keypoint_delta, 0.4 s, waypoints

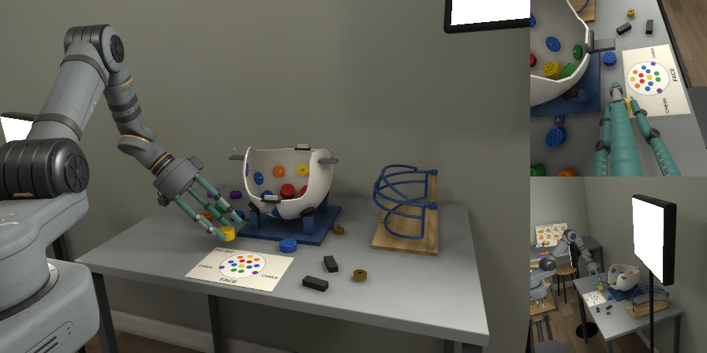R -115 382 880, 68 72 -15, 13 -32 -94, 47. Base. Camera 437, -2 29 96, 100 7 0

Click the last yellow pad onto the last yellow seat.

R540403487499493530467543533 B500500500
